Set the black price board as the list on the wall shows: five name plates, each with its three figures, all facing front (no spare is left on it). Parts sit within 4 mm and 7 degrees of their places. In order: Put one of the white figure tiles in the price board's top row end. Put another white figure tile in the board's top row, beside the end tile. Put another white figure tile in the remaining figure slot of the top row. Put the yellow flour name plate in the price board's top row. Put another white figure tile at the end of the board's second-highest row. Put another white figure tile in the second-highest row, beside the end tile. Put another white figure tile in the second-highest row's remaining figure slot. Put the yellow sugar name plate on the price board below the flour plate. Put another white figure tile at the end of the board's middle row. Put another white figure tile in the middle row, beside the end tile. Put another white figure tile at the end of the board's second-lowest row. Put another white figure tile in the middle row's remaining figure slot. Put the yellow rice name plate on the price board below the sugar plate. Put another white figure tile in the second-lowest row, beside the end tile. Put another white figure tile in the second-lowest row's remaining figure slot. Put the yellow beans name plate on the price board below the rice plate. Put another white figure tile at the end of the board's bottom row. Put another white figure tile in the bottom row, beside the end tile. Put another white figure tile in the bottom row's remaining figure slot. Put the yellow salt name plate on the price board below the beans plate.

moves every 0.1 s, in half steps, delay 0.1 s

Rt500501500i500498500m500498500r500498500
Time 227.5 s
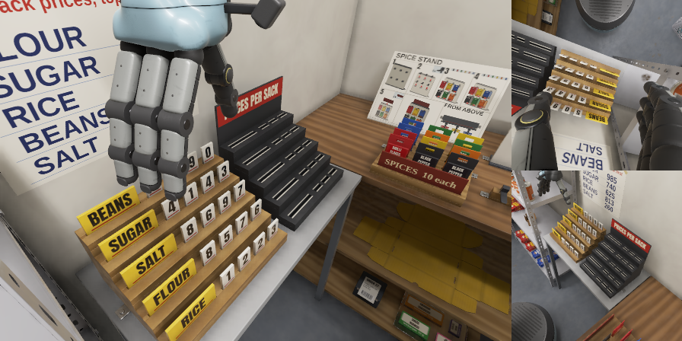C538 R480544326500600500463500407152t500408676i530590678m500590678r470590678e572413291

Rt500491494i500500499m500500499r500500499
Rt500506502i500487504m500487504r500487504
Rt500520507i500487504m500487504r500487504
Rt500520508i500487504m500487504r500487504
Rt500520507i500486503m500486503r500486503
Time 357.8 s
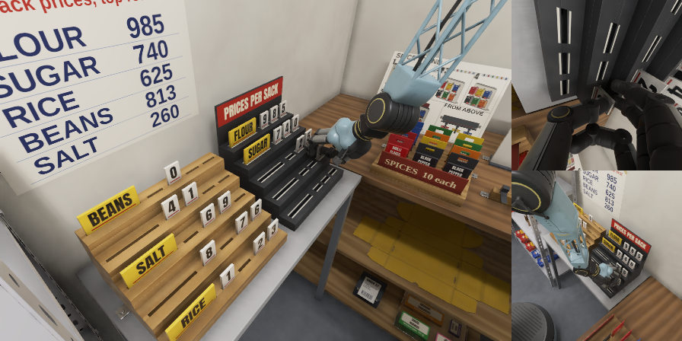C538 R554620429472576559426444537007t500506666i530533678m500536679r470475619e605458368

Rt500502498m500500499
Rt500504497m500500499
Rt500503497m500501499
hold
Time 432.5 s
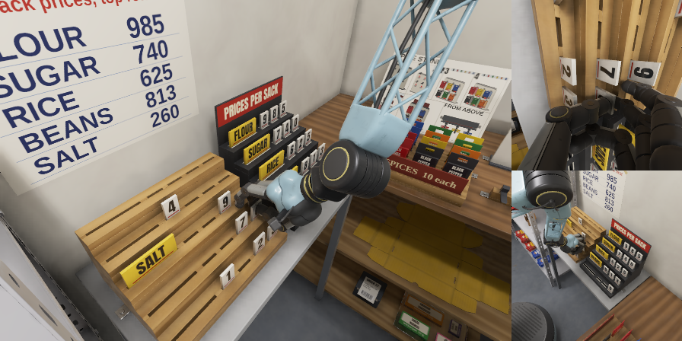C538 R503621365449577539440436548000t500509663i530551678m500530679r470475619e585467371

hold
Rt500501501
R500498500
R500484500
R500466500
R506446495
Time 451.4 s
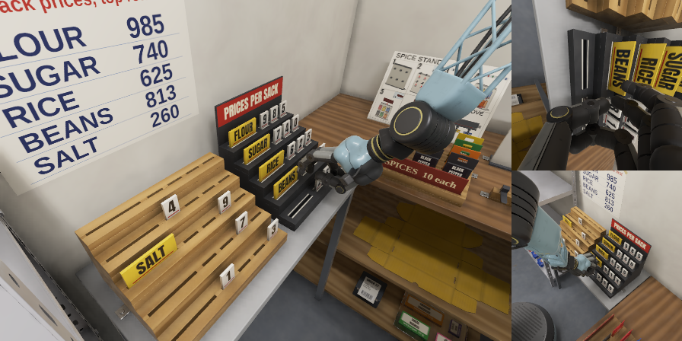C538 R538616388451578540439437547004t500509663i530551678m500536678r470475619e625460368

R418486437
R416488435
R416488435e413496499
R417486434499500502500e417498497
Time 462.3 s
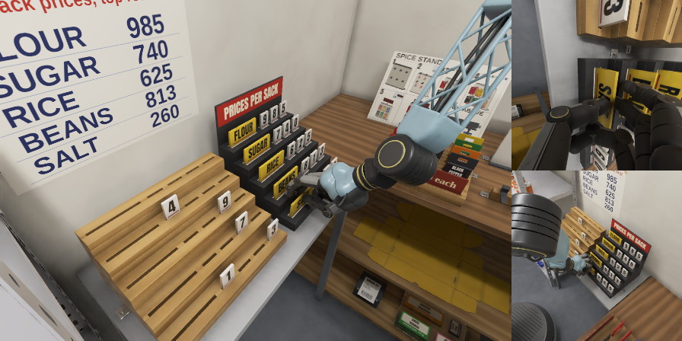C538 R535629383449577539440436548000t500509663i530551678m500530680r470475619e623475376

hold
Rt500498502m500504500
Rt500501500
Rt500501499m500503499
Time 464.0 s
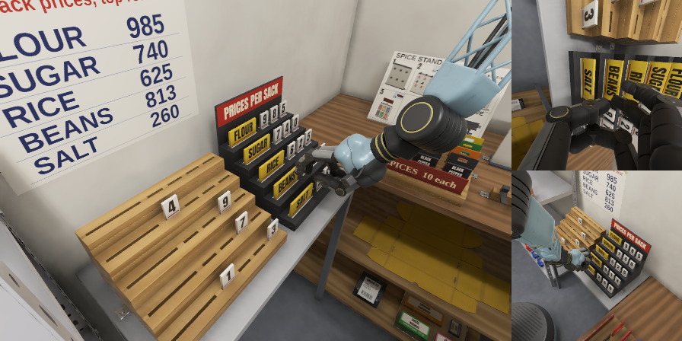C538 R540611383449577539440436548004t500509662i530551678m500536679r470475619e628456366

hold
R500498500
Rt500501499
Re488494499
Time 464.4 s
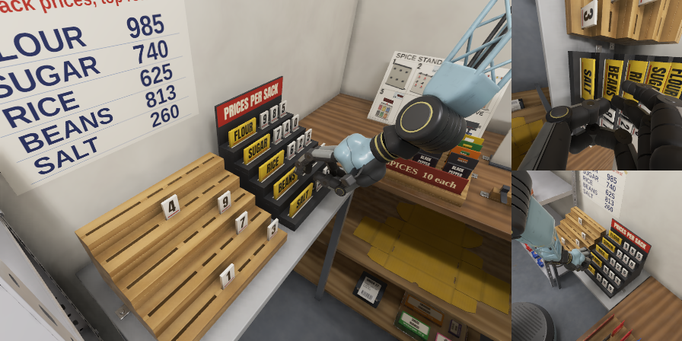C538 R539611384449577539440436548004t500509662i530551678m500536679r470475619e628456365

Re470486497
Re459480494
Re456480494
Re455480493
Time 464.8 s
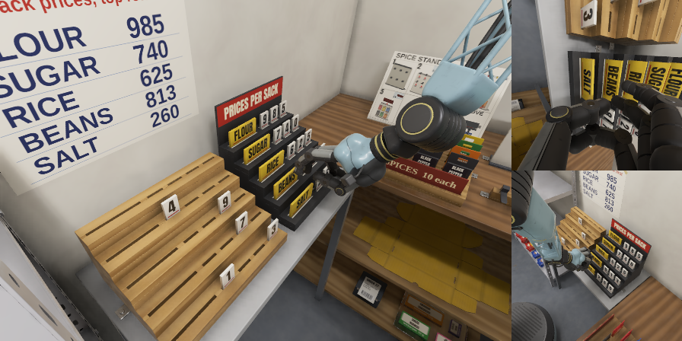C538 R539611384449577539440436548003t500510661i530551678m500536679r470475619e621452365

Re453480492
Re453482492
Re455482490
Re453484489
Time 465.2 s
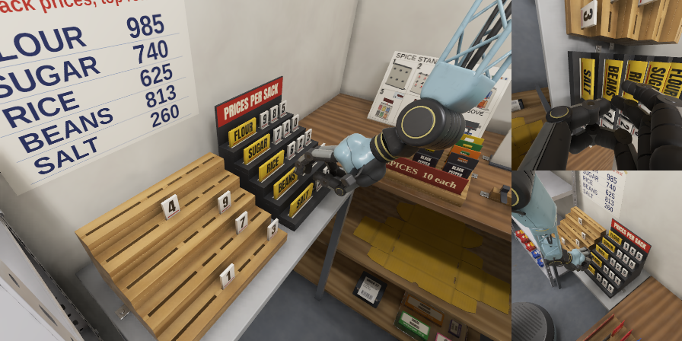C538 R539611384449577539440436548003t500510661i530551678m500536679r470475619e612448363

Re453484489
Re452486491
Rt500496502i500495500m500496499r500501505e453486489
R513494510t500468514i500479501m500491500r500541554
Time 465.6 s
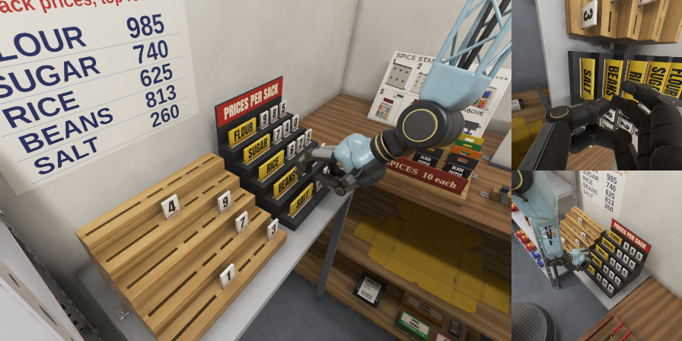C538 R540611384449577539440436548003t500508662i530548678m500535678r470475623e603445361

R534486521t500460514i500481500m500495500r500548555
R558474537t500466511i500489500m500501500r500549542
R575466547t500470504i500502499m500507499r500529512
R583464553t500478502i500508500m500510500r500525506
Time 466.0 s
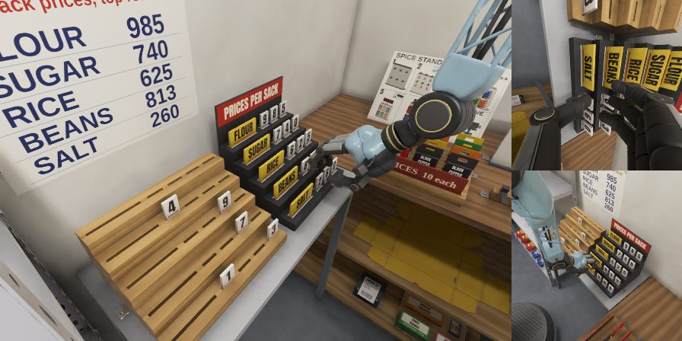C538 R550606391449577539440436548038t500472675i530534678m500533678r470523675e614441357

R584462555t500481501i500511500m500512500r500522504
R584462557t500484500i500511500m500512500r500520502e582476465
R584462555t500486500i500512500m500512500r500515500e557474466
R577466551t500487500i500512500m500512500r500513500e542476469
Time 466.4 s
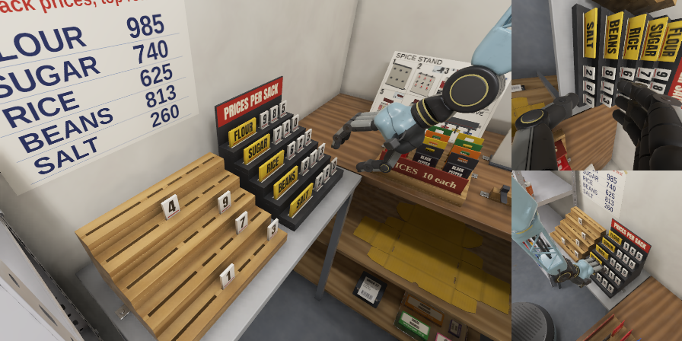C538 R568598403449577539440436548072t500452676i530547678m500547678r470547678e631435350

R569470545t500487500i500512500m500512500r500512500e548486474
R558476537t500487500i500512500m500512500r500512500e554494476
R544480529502500501500t500487500i500512500m500512500r500512500e550498481
R525488517t500487500i500512500m500512500r500512500e534502488
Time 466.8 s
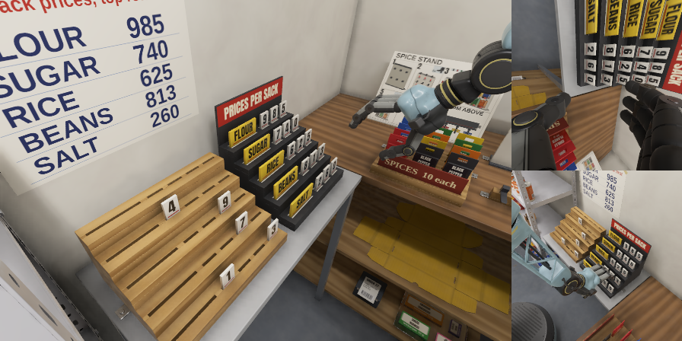C538 R581592411449577539440436548104t500436676i530563679m500563678r470563678e641433345

R511494509t500487500i500512500m500512500r500512500e515500494
Rt500487500i500511500m500511500r500511500e503500500
Rt500490500i500511500m500511500r500511500
R498500499t500490500i500510500m500510500r500510500
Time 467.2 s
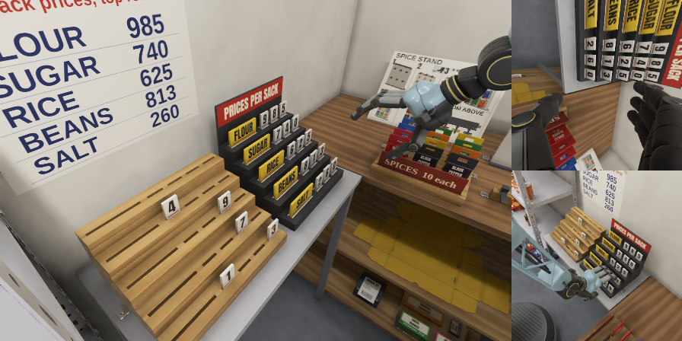C538 R582592412449576539440436547129t500423677i530575679m500575679r470575679e643433344

Rt500492499i500507499
Rt500493499
R498500499t500496499
Rt500498500
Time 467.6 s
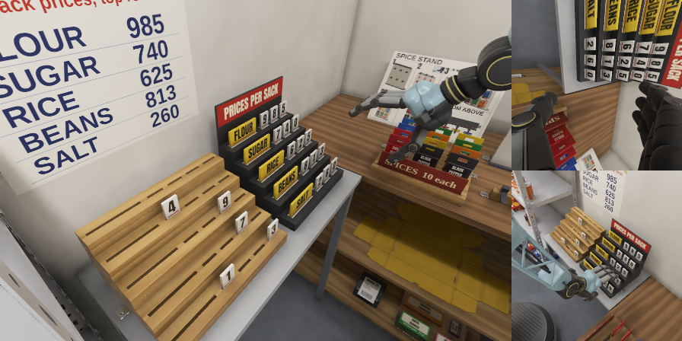C538 R582592412449576539440435547144t500416676i530582678m500582678r470582678e643433345

R498500499
hold
hold
hold
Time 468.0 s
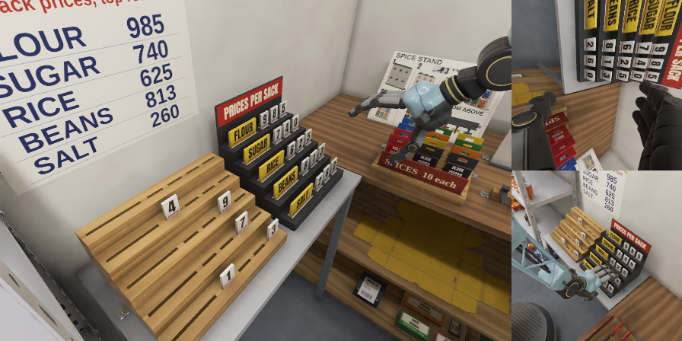C538 R582592412449576539440436547144t500415676i530582678m500582678r470582678e643433345

hold
hold
hold
hold
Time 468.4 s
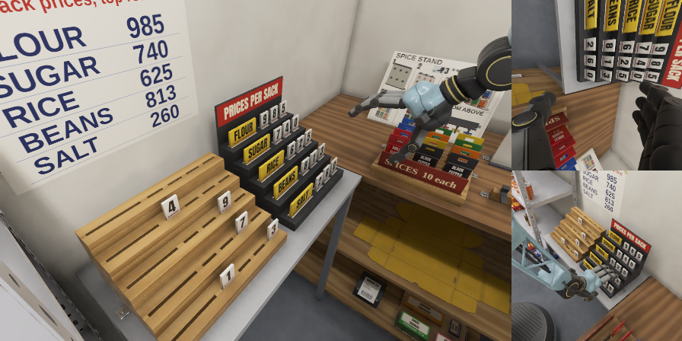C538 R582592412449576539440436547144t500415676i530582678m500582678r470582678e643433345

done
